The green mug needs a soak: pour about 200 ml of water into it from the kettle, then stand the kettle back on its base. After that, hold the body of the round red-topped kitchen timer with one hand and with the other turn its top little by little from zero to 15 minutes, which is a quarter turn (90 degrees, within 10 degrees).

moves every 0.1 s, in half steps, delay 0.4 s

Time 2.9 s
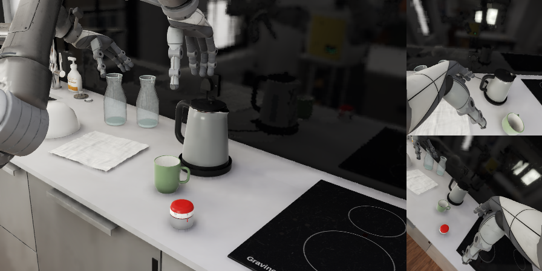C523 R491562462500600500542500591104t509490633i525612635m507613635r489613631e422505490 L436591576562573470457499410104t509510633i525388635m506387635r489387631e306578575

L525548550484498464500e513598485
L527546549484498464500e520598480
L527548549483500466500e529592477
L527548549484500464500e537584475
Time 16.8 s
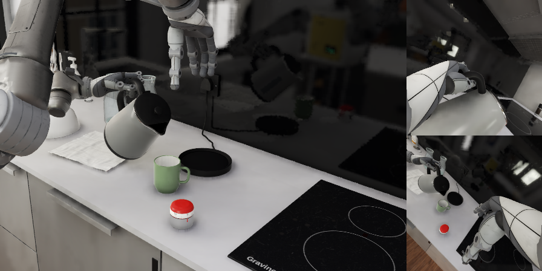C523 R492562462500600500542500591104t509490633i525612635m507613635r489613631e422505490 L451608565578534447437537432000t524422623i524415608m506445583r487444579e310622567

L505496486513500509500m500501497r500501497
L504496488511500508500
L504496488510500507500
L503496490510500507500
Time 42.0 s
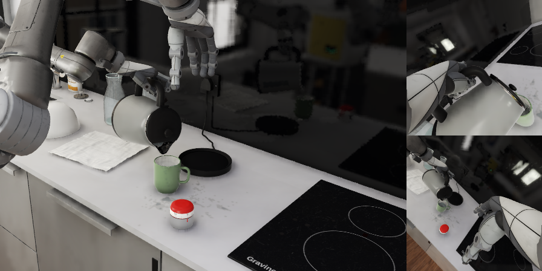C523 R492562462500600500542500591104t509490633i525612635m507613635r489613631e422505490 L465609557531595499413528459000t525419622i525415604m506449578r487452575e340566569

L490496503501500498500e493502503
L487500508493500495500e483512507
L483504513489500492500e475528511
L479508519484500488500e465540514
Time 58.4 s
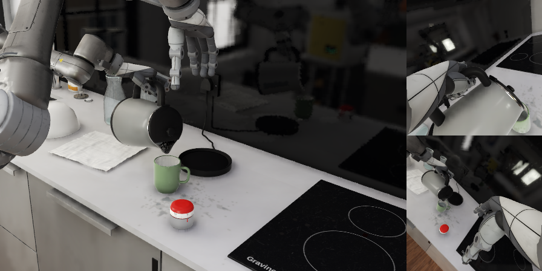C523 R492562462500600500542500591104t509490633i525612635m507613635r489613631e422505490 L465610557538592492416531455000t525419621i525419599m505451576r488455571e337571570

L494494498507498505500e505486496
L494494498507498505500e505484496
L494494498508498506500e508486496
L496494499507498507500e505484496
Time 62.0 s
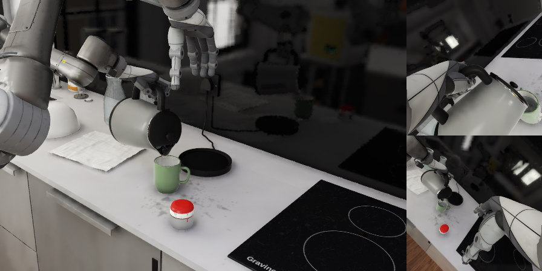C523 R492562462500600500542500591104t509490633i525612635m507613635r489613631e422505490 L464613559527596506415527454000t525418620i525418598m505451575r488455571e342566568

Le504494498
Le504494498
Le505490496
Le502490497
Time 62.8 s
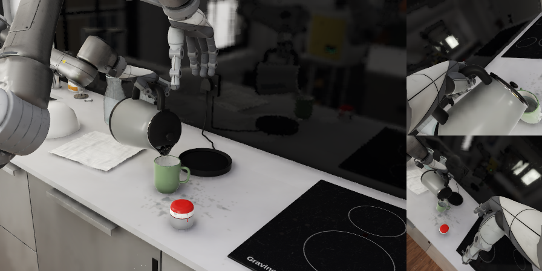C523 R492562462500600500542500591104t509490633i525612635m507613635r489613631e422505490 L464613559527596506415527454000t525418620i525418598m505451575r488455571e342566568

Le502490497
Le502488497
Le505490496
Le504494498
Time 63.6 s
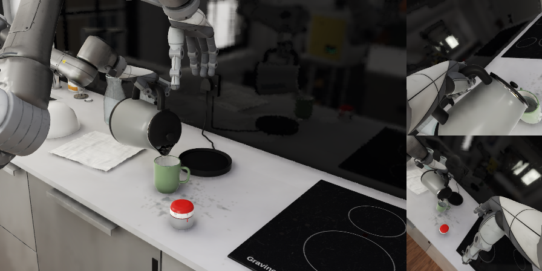C523 R492562462500600500542500591104t509490633i525612635m507613635r489613631e422505490 L464613559527596506415527454000t525418620i525418598m505451575r488455571e342566568

Le502488497
Le504494498
Le504494498
Le505492496
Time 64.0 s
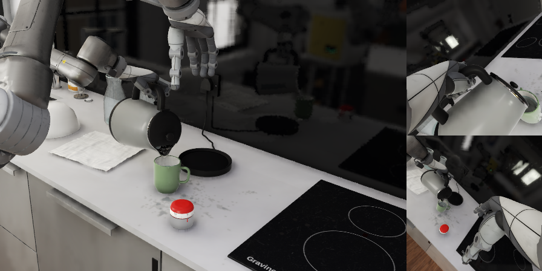C523 R492562462500600500542500591104t509490633i525612635m507613635r489613631e422505490 L464613559527596506415527454000t525418620i525418598m505451575r488455571e342566568

Le502490497
Le502488497
Le505490496
Le504494498
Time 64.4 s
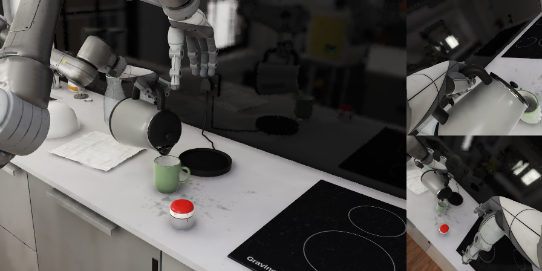C523 R492562462500600500542500591104t509490633i525612635m507613635r489613631e422505490 L464613559527596506415527454000t525418620i525418598m505451575r488455571e342566568

Le504496498
Le504494498
Le502490497
Le502488497
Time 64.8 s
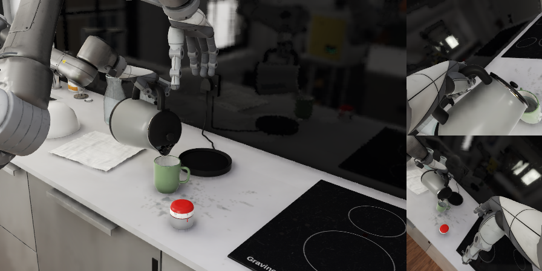C523 R492562462500600500542500591104t509490633i525612635m507613635r489613631e422505490 L464613559527596506415527454000t525418620i525418598m505451575r488455571e342566568

L495490497502500501500e501494498
L494488498500500500500e497496500
L493490500498500499500e490498503
L493488500497502498500e490500503
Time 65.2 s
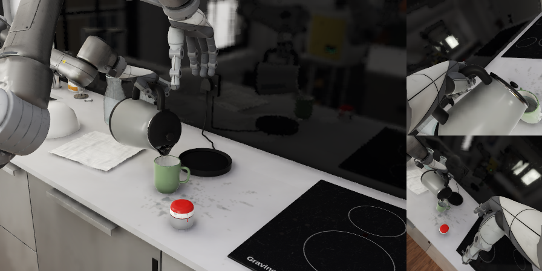C523 R492562462500600500542500591104t509490633i525612635m507613635r489613631e422505490 L464613559527596506415527454000t525418620i525418598m505451575r488455571e342566568

L491486499495502497500e487504505
L490486500495502494500e487506505
L489486502495502494500e483510507
L489488502493502493500e480512508
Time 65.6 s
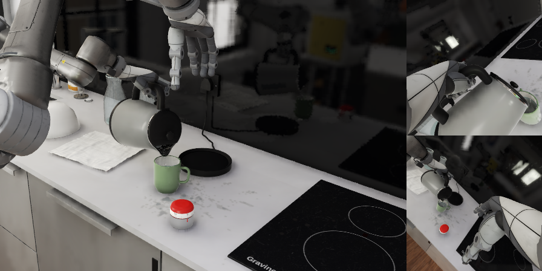C523 R492562462500600500542500591104t509490633i525612635m507613635r489613631e422505490 L464613559529596504416528454000t525418620i525418598m505451575r488455571e340567569

L489488502491502491500e480514508
L488494503489502492500e480520508
L487494505490502490500e477522508
L485498507488502489500e474530509
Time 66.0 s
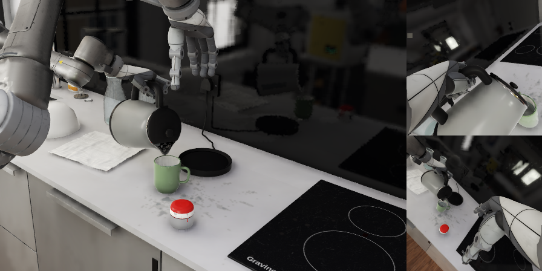C523 R492562462500600500542500591104t509490633i525612635m507613635r489613631e422505490 L463612560534594499417529453000t525418620i525418598m505451575r488455571e338570570

L484502508488502489500e471532509
Re500504507 L486504510487500488500e473542507
Re500504507 L485504511488500486500m500500497e472546505
L483504513486502485500e468546504
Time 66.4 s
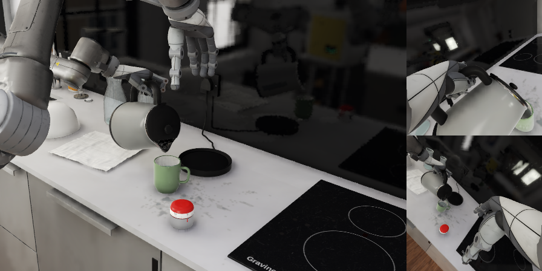C523 R492562462500600500542500591104t509490633i525612635m507613635r489613631e422505490 L462612560541591491418532452000t525418620i525418598m505451575r488456571e333575572

L483500513484502484500r499498496e469544502
L482496514484500484500m500500497e470542501
L482492514484500484500e471540499
L482490514483502483500r500498496e472542497
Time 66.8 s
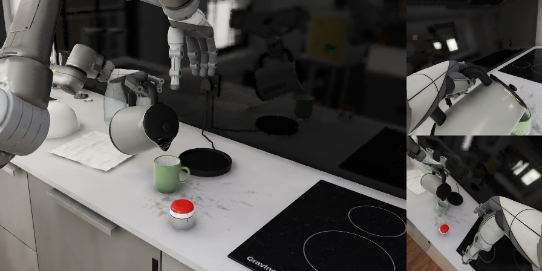C523 R492562462500600500542500591104t509490633i525612635m507613635r489613631e422505490 L460614562550585481421535449000t525418621i525419598m505452574r488456570e327585573

L484488516481502482500m500500497e475538497
L484486518481500482500e481534496
L488484521481500482500m500500497e485536494
L492484521481500482500r500498496e491540491
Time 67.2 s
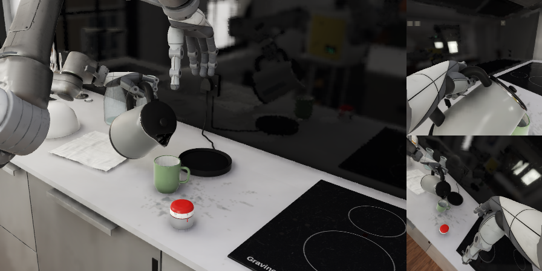C523 R492562462500600500542500591104t509490633i525612635m507613635r489613631e422505490 L458614566560575471426538445000t525418621i525419598m506452574r487456569e321596573

L499486522481498482500m500500497e498542489
L506486526482496480500e509544487
L510486527482496480500m500500497r499498497e518544486
L516488529482496480500e527544483
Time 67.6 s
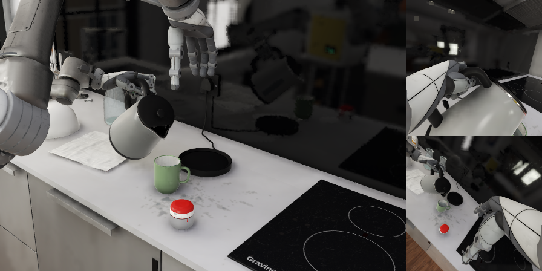C523 R491562462500600500542500591104t509490633i525612635m507613635r489613631e422505490 L456612570570560460431540440000t525419621i525419598m506452574r487456568e316608572

L521486530481496479500e534542480
L524486532481494479500m500500497r499499497e541542478
L527488531482494480500e545542475
L529490528482494480500e551540473
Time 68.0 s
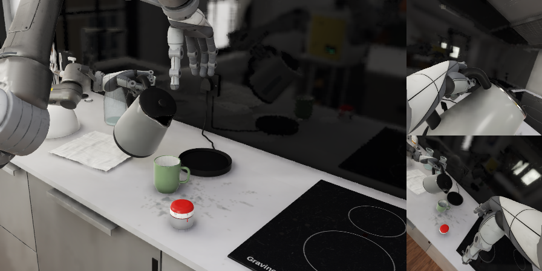C523 R492562462500600500542500591104t509490633i525612635m507613635r489613631e422505490 L458610576578544455438541433000t525420621i525420598m506453573r488456566e318618568

L531490525481494479500r500498497e555536471
L535492523481494479500m499500497e562532468
L539494521481494479500r500499497e569528466
L544498514481494479500e576524463
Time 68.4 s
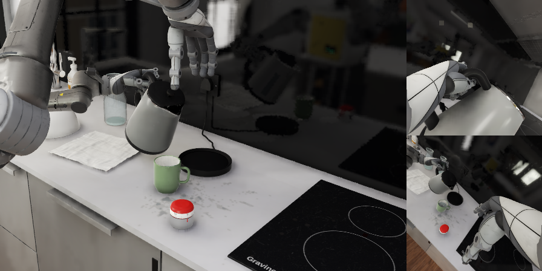C523 R492562462500600500542500591104t509490633i525612635m507613635r489613631e422505490 L464608582584528453445541427000t524420622i525420598m506453573r487457565e324624565

L547502509481494479500i500503498m500500497e580522457
L554504504480494480500r499499498e588516453
L557508499480496480500i500503498e593502453
L558510495481496482500i500503498m500500497r499499498e591484459
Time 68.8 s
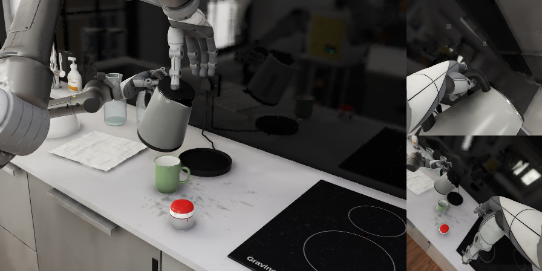C523 R492562462500600500542500591104t509490633i525612635m507613635r489613631e422505490 L473607589588506453455538419000t524421622i525421598m506453572r488457563e338632557

L552510496481496482500r499499497e586472463
L543512494484498484500i500503498e580464464
L533516494485498487500e574462469
L522516494488498489500i500503498e560462474
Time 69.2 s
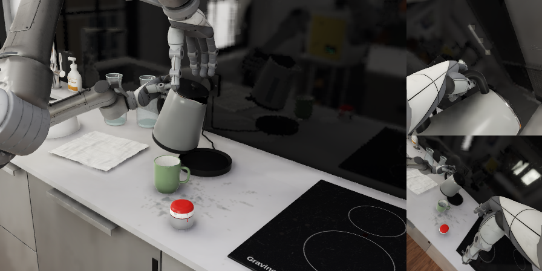C523 R492562462500600500542500591104t509490633i525612635m507613635r489613631e422505490 L484609590589487457463533413000t524422623i525422597m506454571r488458562e355634547

L512514497488498489500e552464476
L502508497489500492500i500503498e540470482
L498504496m500500497e528478488
L492498497495500497500e515482496
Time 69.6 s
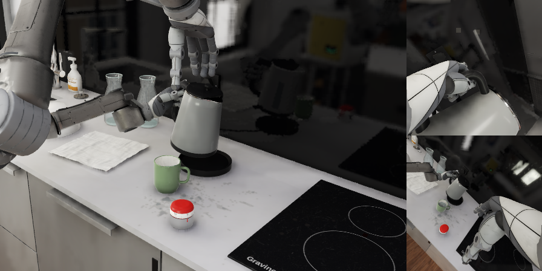C523 R492562462500600500542500591104t509490633i525612635m507613635r489613631e421505490 L494613590588474460467528410000t524422623i525422597m506454571r487458562e369628541

Li500503498e510486500
Le506488502
L493490495i500503498e506490502
L493490495497500498500e504492501
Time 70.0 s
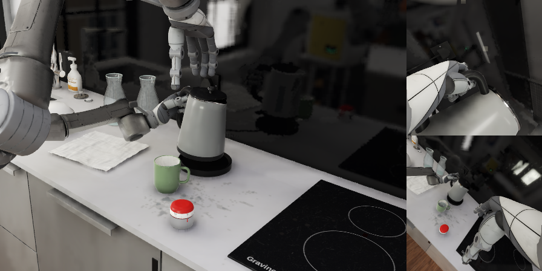C523 R492562462500600500542500591104t509490633i525612635m507613635r489613631e421505490 L495617591587469462469525408000t524422623i525423596m506454571r487458561e373625538

L493490495495500497500i500503498e506490499
Le504490501
hold
L492490494
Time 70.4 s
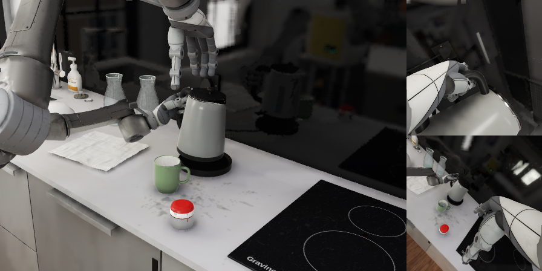C523 R492562462500600500542500591104t509490633i525612635m507613635r489613631e421505490 L495617591587468462469525408000t524422623i525423596m506454571r487458561e374624538

hold
hold
Li500503498
Le501482508
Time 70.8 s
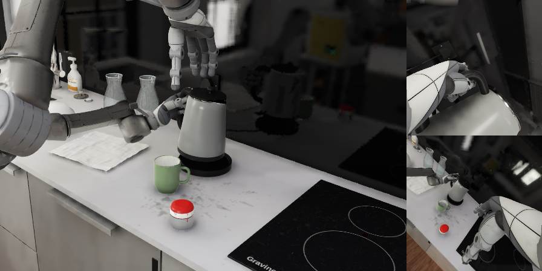C523 R492562462500600500542500591104t509490633i525612635m507613635r489613631e421505490 L495617591587468462469525408000t524422623i525423596m506454571r487458561e375624538

hold
L489490495497498498500e499486512
L489496492495494497500e495500507
L487500493496488495500
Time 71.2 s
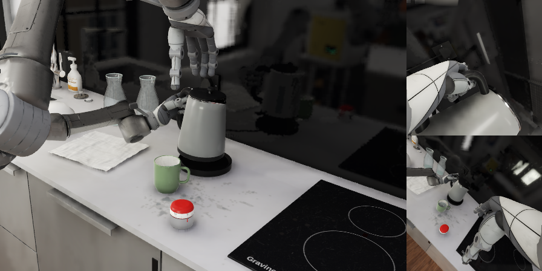C523 R492562462500600500542500591104t509490633i525612635m507613635r489613631e421505490 L495617591587467462469525408000t524422623i525424596m506454571r487458561e375623538

L489502492496488495500
L490500490496488495500
L490500490496486495500r500499497e501516488
L489502492496486495500e503510490
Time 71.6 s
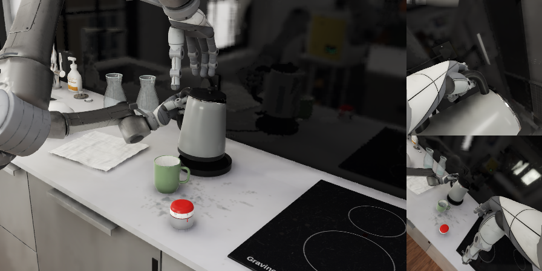C523 R492562462500600500542500591104t509490633i525612635m507613635r489613631e421505490 L495618591588467465472524407000t524422623i525424596m506454571r487458561e373624539

L487502493497486493500e507508487
L490502493497486493500e510506483
L491502491496486495500e512504484
L491500491496488495500e512502484
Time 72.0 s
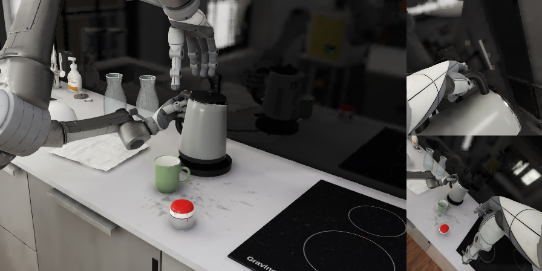C523 R492562462500600500542500591104t509490633i525612635m507613635r489613631e421505490 L494620591590465473481525405000t524422623i525424596m506454570r488458561e372630536

L490500493498488496500e510500485
L490504493498492496500e513494492
L492504494e513482502
L492506497m500499497e516474509
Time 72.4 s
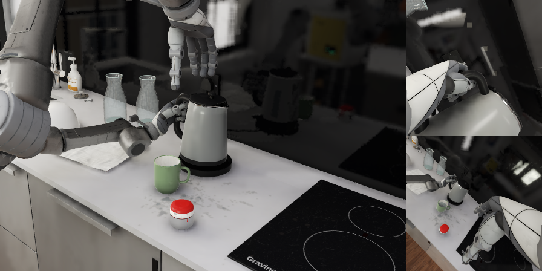C523 R492562462500600500542500591104t509490633i525612635m507613635r489613631e421505490 L494622591591464481490525404000t524422623i525424596m506454570r488459561e373632533

L493504495498500496500e515468510
L492504497e516464512
L492502497e516460512
L493498493e513468509
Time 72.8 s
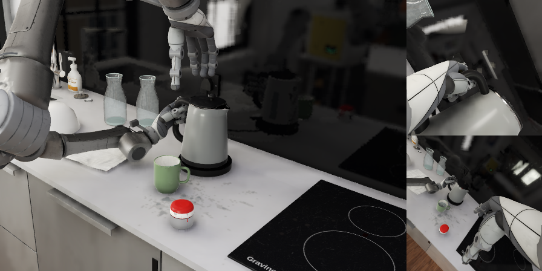C523 R492562462500600500542500591104t509490633i525612635m507613635r489613631e421505490 L493625590592463486496525403000t524423623i525424596m506454570r488459561e374632532

L494498491i500503498e507482505
hold
hold
L491500496498500499500t503486490i500503498
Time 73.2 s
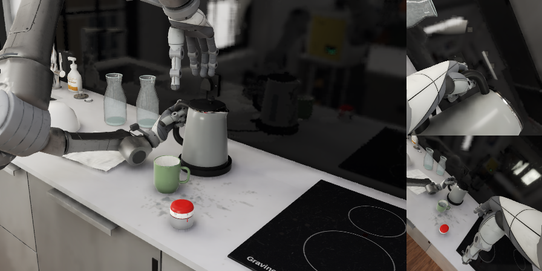C523 R492562462500600500542500591104t509490633i525612635m507613635r489613631e421505490 L493628591591462486497526403000t524422623i525424595m506454570r488459561e377626534

Li500502500m499500503r499500503
Li500499508m499491527r500494527
Lt503487490i500493515m499465546r499469548
Li500491517m500461540r498458544
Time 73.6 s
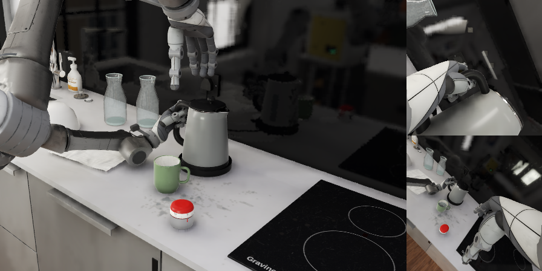C523 R492562462500600500542500591104t509490633i525612635m507613635r489613631e421505490 L493628590592462486496526404000t524422623i525424595m506454570r488459561e377625534

Lt504484488m500468520r498463525
Lt504482486m500487505r499484506
Lt505480484i500499503m500492502r500494502
Lt505479482
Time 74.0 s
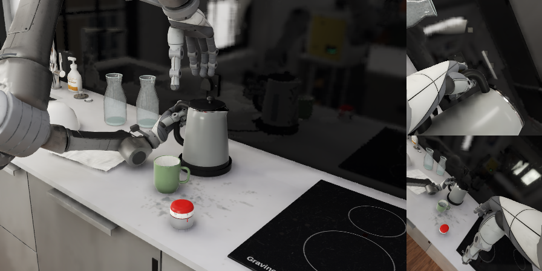C523 R492562462500600500542500591104t509490633i525612635m507613635r489613631e421505490 L493628590592462486496526404000t524422623i525419604m506436609r487444600e377625534

Lt506477481
Lt506476479
Lt506475477
Lt506474476
